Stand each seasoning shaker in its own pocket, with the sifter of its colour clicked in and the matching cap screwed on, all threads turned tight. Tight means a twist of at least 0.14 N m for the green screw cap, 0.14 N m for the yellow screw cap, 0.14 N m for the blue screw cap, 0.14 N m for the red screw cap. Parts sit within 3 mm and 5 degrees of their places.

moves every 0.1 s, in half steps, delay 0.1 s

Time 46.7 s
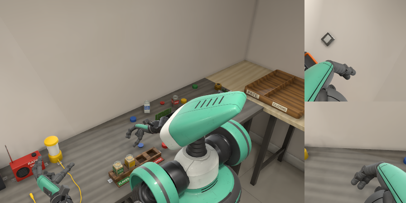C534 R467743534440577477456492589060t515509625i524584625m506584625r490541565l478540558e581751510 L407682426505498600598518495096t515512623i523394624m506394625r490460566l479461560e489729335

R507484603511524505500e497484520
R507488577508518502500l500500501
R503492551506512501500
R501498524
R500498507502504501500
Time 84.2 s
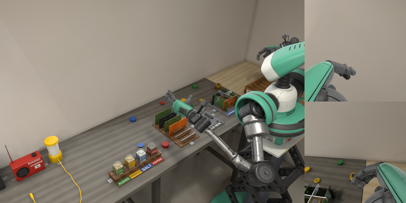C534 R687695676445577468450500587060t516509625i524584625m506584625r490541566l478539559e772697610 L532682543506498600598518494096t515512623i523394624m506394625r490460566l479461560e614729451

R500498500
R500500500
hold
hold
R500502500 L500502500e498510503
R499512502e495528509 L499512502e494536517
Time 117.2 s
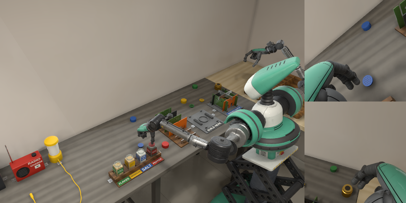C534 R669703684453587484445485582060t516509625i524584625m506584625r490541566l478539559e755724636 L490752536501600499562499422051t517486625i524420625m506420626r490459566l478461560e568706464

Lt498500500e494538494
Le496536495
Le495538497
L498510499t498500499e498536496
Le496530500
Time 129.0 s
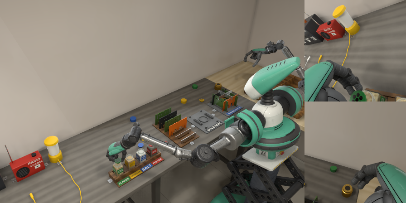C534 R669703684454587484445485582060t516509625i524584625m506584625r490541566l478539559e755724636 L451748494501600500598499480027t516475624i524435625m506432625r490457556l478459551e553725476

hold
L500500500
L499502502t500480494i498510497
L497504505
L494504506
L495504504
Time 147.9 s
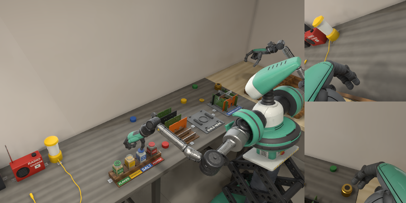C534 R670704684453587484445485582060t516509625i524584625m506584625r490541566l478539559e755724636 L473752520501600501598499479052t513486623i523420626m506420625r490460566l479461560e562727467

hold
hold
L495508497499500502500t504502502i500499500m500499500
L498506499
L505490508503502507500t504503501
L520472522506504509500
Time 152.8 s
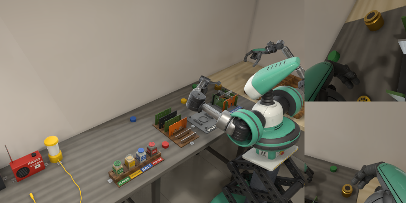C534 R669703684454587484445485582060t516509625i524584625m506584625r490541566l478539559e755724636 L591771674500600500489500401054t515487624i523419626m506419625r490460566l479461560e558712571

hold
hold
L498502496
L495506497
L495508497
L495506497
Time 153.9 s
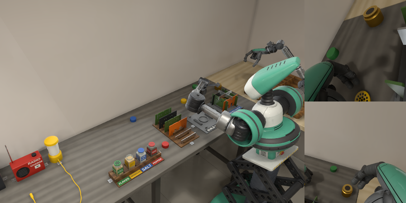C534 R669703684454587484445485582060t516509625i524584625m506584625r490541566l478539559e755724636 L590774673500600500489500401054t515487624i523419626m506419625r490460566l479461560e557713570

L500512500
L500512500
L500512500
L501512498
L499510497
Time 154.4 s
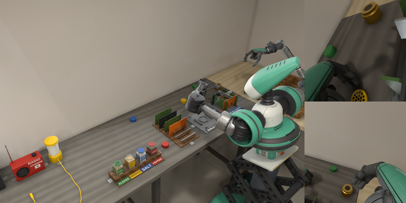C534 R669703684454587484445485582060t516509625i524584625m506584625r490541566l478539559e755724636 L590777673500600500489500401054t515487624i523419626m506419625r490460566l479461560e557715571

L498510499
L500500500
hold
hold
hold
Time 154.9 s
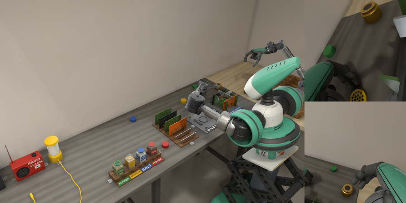C534 R669703684454587484445485582060t516509625i524584625m506584625r490541566l478539559e755724636 L590777673500600500489500401054t515488624i523419625m506419625r490460566l479461560e557715571

hold
Li501499500
Lt500498500i500502500m500502500
L498498499t500495500i500505500m500505500
L498496499500498500500
Lt500495500i500505500m500505500
Lt500496500i500505500m500505500
Lt500496500i500505500m500505500
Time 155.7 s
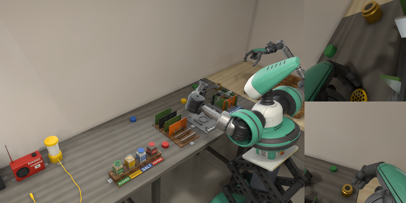C534 R669703684454587484445485582060t516509625i524584625m506584625r490541566l478539559e755724636 L589777673500600500489500401044t515483624i524424626m506424625r490460566l479461560e557715570

Lt500496500i500506500m500505500
Lt500496500i500506500m500505500
Lt500496500i500506500m500505500
Lt500499500i500506500m500505500
Li500502500m500501500
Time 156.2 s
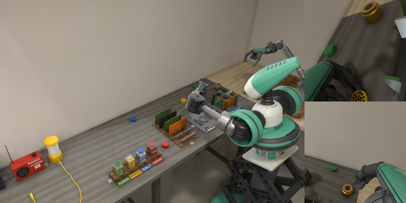C534 R669703684454587484445485582060t516509625i524584625m506584625r490541566l478539559e755724636 L590777673500600500489500401031t515478625i524432626m506432625r490460566l479461560e557715570

L501490498t500491498i499504499m500502499r500500499l500500499
L499476497t501482496i499506498m500505498r500500497l500500497
L491450488500498500500t502477494i499510497m500508497l501500497
L482432475500496500500t503480495m500509497r500500497
L467422454500492500500t503480494i498512496m499511496r500500497l501499497e472456450
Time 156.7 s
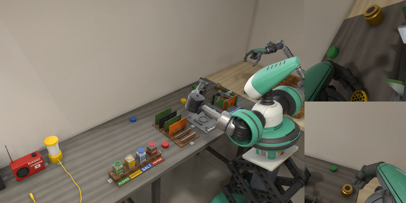C534 R669703684454587484445485582060t516509625i524584625m506584625r490541566l478539559e755724636 L589772672500600500490500401028t515476624i524433626m506433625r490460563l479461557e556713569

L454420434500488500500t503480495
L439432416498486499500r500500497l500500498
L431448403498486499500m500509497r500499497l500500498
L423464396498486499500e457486391
L421472392500488500500e466490383
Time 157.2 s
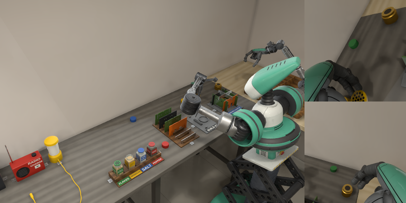C534 R669703684453587484445485582060t516509625i524584625m506584625r490541566l478539559e755724636 L576754655500600500500500400027t515476624i524434625m505434625r490460559l479461554e546704551

L419480391497488501500t502479494i499511497r500499498l500499498
L420484390497486501500
L420490390498486499500
L418494389498486499500i498511497r499499499l500499499
L418496389497486501500e509526390
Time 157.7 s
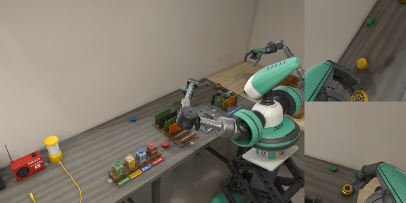C534 R669703684453587484445485582060t516509625i524584625m506584625r490541566l478539559e755724636 L554749625500600501513501401027t515476624i525434625m506434625r490458557l478459551e540708514

L418496389497486501500
L420496390498486499500
L420498390498486499500
L420498390498486499500
L418498389497488501500
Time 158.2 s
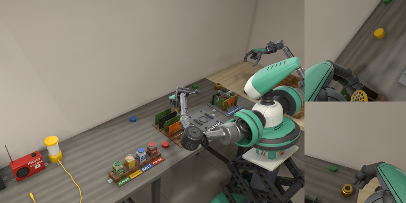C534 R669703684454587484445485582060t516509625i524584625m506584625r490541566l478539559e755724636 L535748600500600501525501403027t515476624i524434625m506434625r490458556l478459551e544716493

L420498390497488501500
L420496390498486499500
L420496390498486499500
L422496391498486499500e535530463
L422496391499486502500e528528470
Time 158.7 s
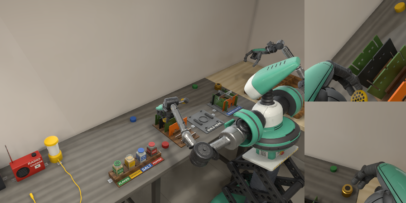C534 R669703684454587484445485582060t516509625i524584625m506584625r490541566l478539559e755724636 L512747569500600500537500407027t515476624i524434625m506434625r490458556l478459551e555726474

L422496391500486500500e524526477
L422496391500486500500e518514483
L423498392498486499500e511508490
L423498392497486501500e505506496
L422498393499486502500
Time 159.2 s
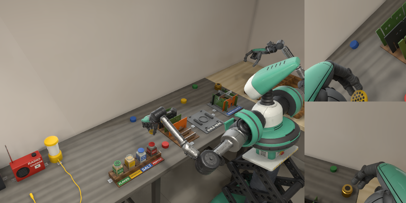C534 R669703684453587484445485582060t516509625i524584625m506584625r490541566l478539559e755724636 L493746544501600500548500412027t515476624i524434625m506434625r490458556l478459551e559730470

L421500392499486502500
L422502393500486500500
L427506401500488500500
L434508412499488502500
L451510435
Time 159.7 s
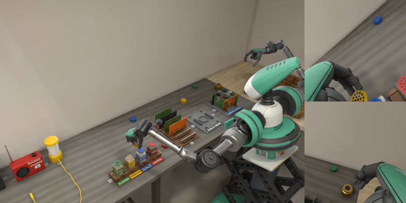C534 R669703684454587484445485582060t516509625i524584625m506584625r490541566l478539559e755724636 L473746517501600501558500418027t515476624i524434625m506434625r490458556l478459551e558728471

L468508457497494501500
L482502480
L493500493499498502500
hold
hold
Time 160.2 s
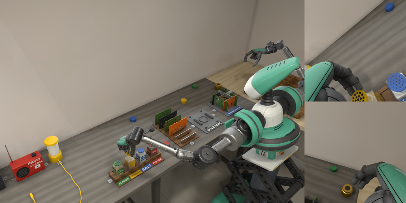C534 R669703684454587484445485582060t516509625i524584625m506584625r490541566l478539559e755724636 L465748506501600500561500421027t515476624i524434625m506434625r490458556l478459551e555726474

hold
hold
L500502500
L500504500
L500508500
L498510499
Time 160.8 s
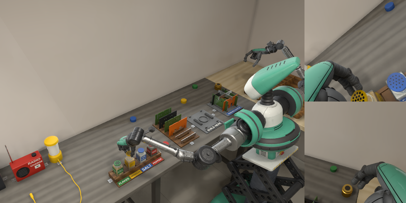C534 R669703684454587484445485582060t516509625i524584625m506584625r490541566l478539559e755724636 L465749506500600500562500421027t515476624i524434625m506434625r490458556l478459551e555726474

L498512499
L500512500
L502512501
L500510500
L500510500
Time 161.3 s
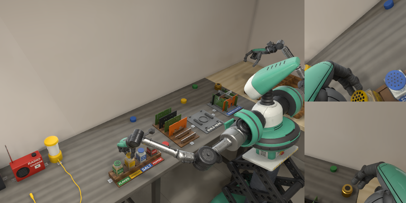C534 R669703684454587484445485582060t516509625i524584625m506584625r490541566l478539559e755724636 L465752507500600500562500421027t515476624i524434625m506434625r490458556l478459551e556727473

L500510500
L500512500
L500512500
L500512500
L500516500
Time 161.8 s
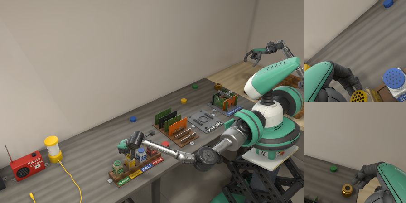C534 R669703684453587484445485582060t516509625i524584625m506584625r490541566l478539559e755724636 L465754507500600500562500421027t515476624i524434625m506434625r490458556l478459551e556727472

L498500499
hold
hold
hold
hold
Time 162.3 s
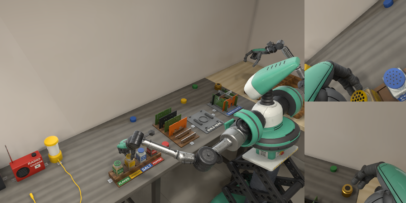C534 R669703684454587484445485582060t516509625i524584625m506584625r490541566l478539559e755724636 L465754507500600500562500421027t515476624i524434625m506434625r490458556l478459551e556727472

hold
Lt502487498i498507498m500506498
L500500500500498500500t500498500i500501500m500501500
Lt500501500i500499500m500499500
Lt500501500i500498500m500498500
Lt500501500i500498500m500498500
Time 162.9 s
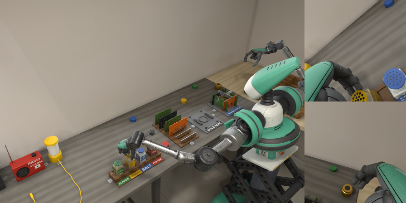C534 R669703684454587484445485582060t516509625i524584625m506584625r490541566l478539559e755724636 L465754507500600500562500422031t515479624i524433626m506432625r490458556l478459551e557727472

Lt500502500i500497500m500497500
L500500500t500507500i500491500m500492500r500501502l500501502
L500498500t500509500i500488500m500489500r500501504l500501503
L500490500t500506500i500491500l501502506
L499480502500502500500r500501506l501500504
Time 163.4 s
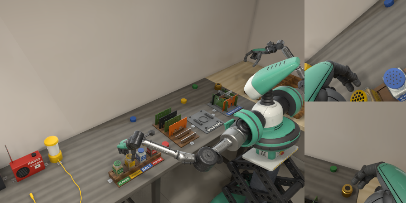C534 R669703684454587484445485582060t516509625i524584625m506584625r490541566l478539559e755724636 L465754506500600500562500422049t515486625i524422626m506422625r490459559l478460553e557727472

L496470507l501500502
L492468514r500501505l500500502
L484480523r500500502
L479496527r500500502l500500502
L481508523
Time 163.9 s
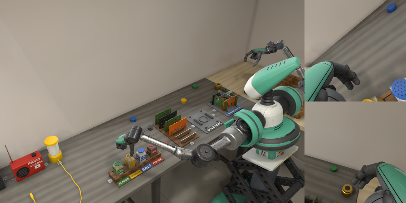C534 R669703684454587484445485582060t516509625i524584625m506584625r490541566l478539559e755724636 L462748510500600500562500421052t515487624i524420626m506420625r490460565l478460558e554724476

L486512515
Ll501500501
hold
hold
Ll500501501
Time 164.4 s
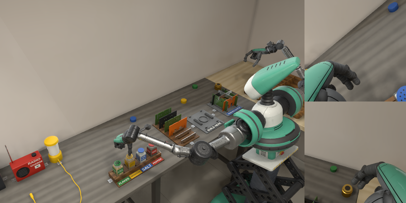C534 R669703684454587484445485582060t516509625i524584625m506584625r490541566l478539559e755724636 L460750513500600500562500421052t515487625i524420626m506420625r490460566l479460559e552723478

L500500500
L500506500
L500512500
L500514500
L500514500
L501516498
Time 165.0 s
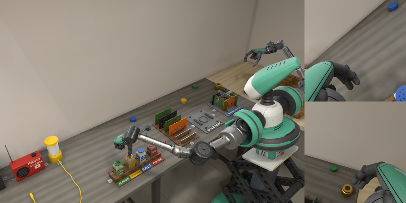C534 R669703684454587484445485582060t516509625i524584625m506584625r490541566l478539559e755724636 L460752513500600500561500421053t514488624i524420626m506420625r490460566l478461560e552723478

L499522497t501499500
L498526496
L496530495t503498501
L496530495t504498501
hold
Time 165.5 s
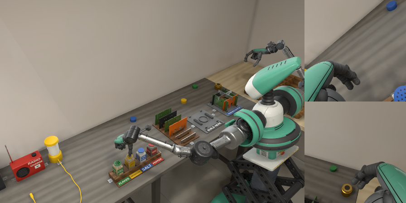C534 R670704684453587484445485582060t516509625i524584625m506584625r490541566l478539559e755724636 L461752513500600499561499421053t512488624i524420626m506420625r490460566l478461560e552723478

Lt505497501
Lt506497501
L494506499500500500500t507500501i500497500m500497500
L495508497502500501500t507502501i500496500m500496500
L497506498507498504500
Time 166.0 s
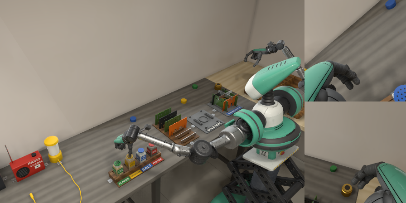C534 R669703684454587484445485582060t516509625i524584625m506584625r490541566l478539559e755724636 L460752514501600498561497421057t517489625i524417626m506418625r490460566l478461560e551723479

L503492499509496508500t502502500
L504476509513494513500t501502500
L503470533520490524500t499502500
L505476553529486532500t497501500
L507492572539484536500
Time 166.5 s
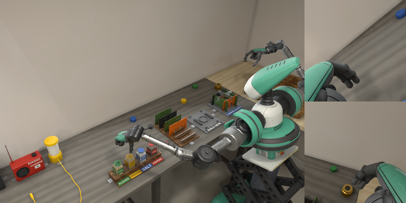C534 R669703684454587484445485582060t516509625i524584625m506584625r490541566l478539559e755724636 L460748520486598511565518426060t517491625i524416626m506416625r490460566l478461560e558727471

L508506587547482538500
L508518601550480533500e539532470
L507522607549478523500e520520487
L504520601542482512500e499502502
L504520589531486503500e485496512
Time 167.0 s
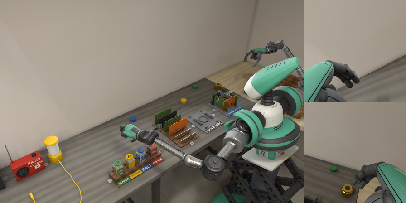C534 R669703684454587484445485582060t516509625i524584625m506584625r490541566l478539559e755724636 L461751546460581543567558454060t516491625i524416626m506416625r490460566l478461560e565733465

L502518584524488499500e477506521
L503520594521486492500e464514536
L501518604517484487500e454508547
L499516612510482483500e443472559
L499516617506480478500
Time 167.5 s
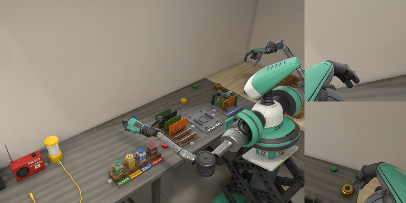C534 R669703684454587485445485582060t516509625i524584625m506584625r490541566l478539559e755724636 L463755569460576551575559471060t516491625i524416626m506416625r490460566l478461560e558734472

Re501500498 L498520621495478471500e428412601
Re502500497 L499520624482476465500e431418627
Re501500498 L503528624470478458500e442432655
Re501498498 L503526617462478455500e459438677
L503524603458480458500
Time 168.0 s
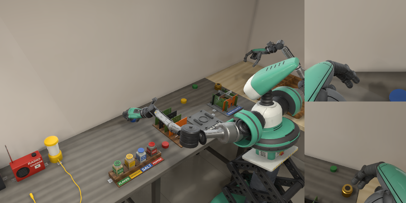C534 R668703684454587485445485582060t516509625i524584625m506584625r490541566l478539559e755724636 L463762598476592532593531481060t516491625i524416626m506416625r490460566l478461560e541715500

L505522588458482462500
L506520567467488470500
L505516545475492480500
L501510522487496490500
L500502507495498497500
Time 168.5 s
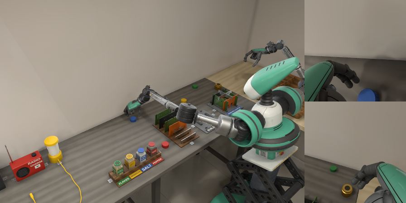C534 R669703684454587484445485582060t516509625i524584625m506584625r490541566l478539559e755724636 L464768615500600500599500488060t516491625i524416626m506416625r490460566l478461560e542712545

hold
hold
L496504500
L494510501
L494520501
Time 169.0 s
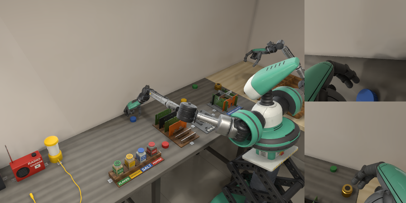C534 R669703684454587484445485582060t516509625i524584625m506584625r490541566l478539559e755724636 L464769615500600500599500489060t516491625i524416626m506416625r490460566l478461560e542713546

L494526499
L494526499
L498526499
L500520500
L500512500
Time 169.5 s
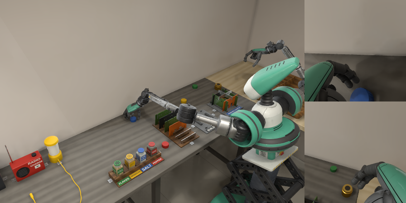C534 R669703684454587484445485582060t516509625i524584625m506584625r490541566l478539559e755724636 L463775615500600500599500489060t516491625i524416626m506416625r490460566l478461560e542716547

L500506500
hold
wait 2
Lt499496500i500504500m500505500
hold
L500498500500498500500i500505500m500505500
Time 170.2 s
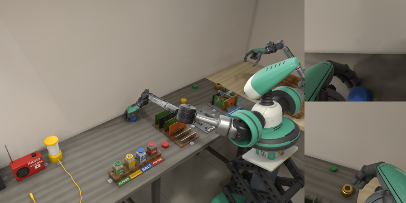C534 R669703684454587484445485582060t516509625i524584625m506584625r490541566l478539559e755724636 L463776615500600500599500489059t515490625i524417626m506417625r490460566l478461560e542717547

Lt500496500i500505500m500505500
Li500505500m500505500
Lt500496500i500506500m500505500
Lt500496500i500506500m501505500
Lt500496500i500506500m501505500
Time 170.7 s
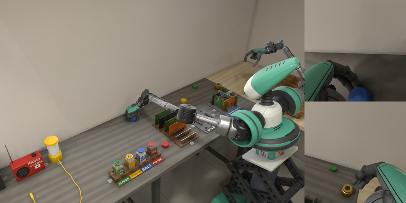C534 R669703684454587484445485582060t516509625i524584625m506584625r490541566l478539559e755724636 L463776615500600500599500490044t515485625i524425626m506426625r490460566l478461560e542717548

Lt500495500i500506500m500505500
L501498498t500495499i499503499m500502499
L501490498502500501500t501484497i499507498m499506498r500500498l501499498
L501480494503498502500t502475494i498511497m499510496r500500497l501500497
L506470483512490507500t503473493i498513497m500512496r500500497l501500497
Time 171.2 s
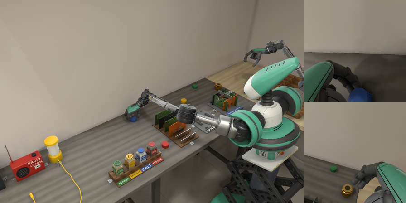C534 R669703684454587484445485582060t516509625i524584625m506584625r490541566l478539559e755724636 L463775615500600501599500489037t515482625i524430625m506429625r490460565l479461559e542716546

L511464467519482512500t503473493i498515496m500514495r500500497l501500497
L520464444529472513500r500500497
L531470427535460512500t502474493r500500497l500500498
L540480409531450503500t502473493r500500497l500500498
L544486402522446495500
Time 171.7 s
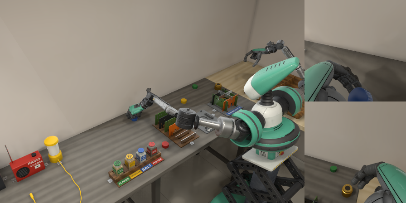C534 R669703684454587484445485582060t516509625i524584625m506584625r490541566l478539559e755724636 L466767605489598519599509510036t515481624i524430625m506430625r490460561l479461555e539710525

L543492400505444484500r500499497l500499498
L540496405491446476500
L534502422477452472500
L528508440469460474500m500513496r500499499l500499499
L520510460472472480500
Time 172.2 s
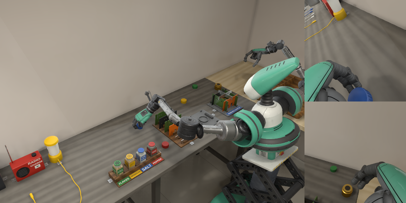C534 R669703684454587484445485582060t516509625i524584625m506584625r490541566l478539559e755724636 L476765581491598516584498554036t515481624i524430625m506430625r490459557l478460552e540711510

L512508477478482486500
L505506489488490493500r499499499l500499499
L502502497
L501500498498500499500
hold
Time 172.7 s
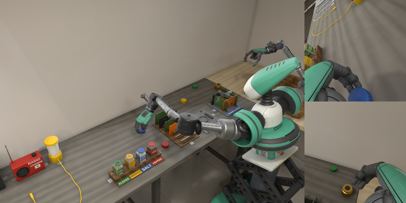C534 R669703684454587484445485582060t516509625i524584625m506584625r490541566l478539559e755724636 L479767575500600500574500567036t515481624i524430625m506430625r490458556l478458551e539710516

R500498500 L500498500
R501488498e500492500 L500488500e499504497
R502472497502500501500e502478497 L501472498e501508494
R503458495e505462496 L502456497502500501500e502506492
R503448495e502452497 L500448496e505498496
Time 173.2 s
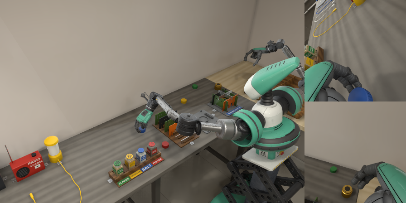C534 R669700684453587485445484582060t516509625i524584625m506584625r490541566l478539559e755719636 L479763575500600500575500566036t515481624i524430625m506430625r490458556l478458551e539711515

R504458498e503458495 L502460497e504492500
R500468500e503462495 L500470500e505486503
R499474502e504466493 L499474502e507484504
R500470500e504464493 L500470500e507484504
R501470498e504464493 L501472498e507482504
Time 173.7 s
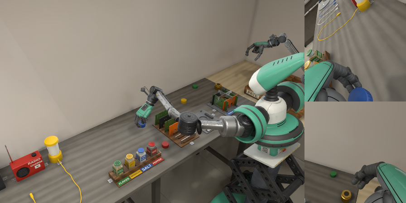C534 R669690683453587485445484582060t516509625i524584625m506584625r490541566l478539559e756711635 L479754574499600501575500566036t515481624i524430625m506430625r490458556l478458551e540708516

R501468498e504462493 L501470498e507480504
R500468500e504460493 L502468501e506482506
R499468502e504458493 L500468500e507484507
R499470502e505456491 L500470500e507482507
R499464502e505450491 L500466500e509480508
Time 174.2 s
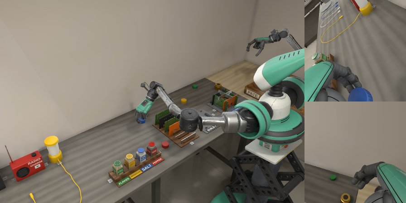C534 R669681684453587485445484582060t516509625i524584625m506584625r490541566l478539559e757698633 L479745574499600501575500566036t515481624i524430625m506430625r490458556l478458551e542702517

R499462502e505446491 L500464500500500500500e510482511
R499468502e506450490 L501470498e510486514
R499480502498500499500e507462493 L500482500499500497500e510496514
Re503480495 L500496500e505510510
R499502502 Le503516507
